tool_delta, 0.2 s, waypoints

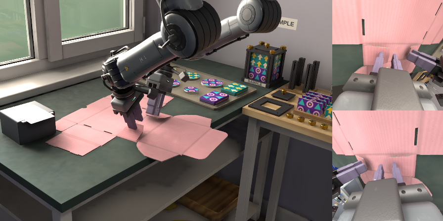R -20 546 1234, -22 90 -38, 45 43 78, 26. L -73 543 1144, 21 90 37, 45 -43 78, 26. Base. Camera 1330, 2 40 92, 100 -4 0

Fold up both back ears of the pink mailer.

R500504481497499500501 L500490468506500500501 B500500500
